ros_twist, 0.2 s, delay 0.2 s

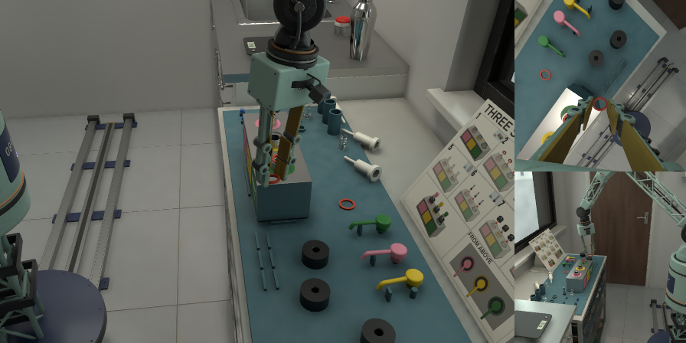R 684 -371 172, -11 2 -99, -95 -31 10, 36. Base. Camera 413 -1088 716, 26 77 -58, 95 -31 0

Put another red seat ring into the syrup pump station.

twist: {linear: {x: 0.079, y: 0.194, z: 0.127}, angular: {x: 0.25, y: -0.05, z: 0.40}}
gripper: {position: 0.000}
cmd_vel: {linear: {x: 0.000, y: 0.000}, angular: {z: 0.00}}
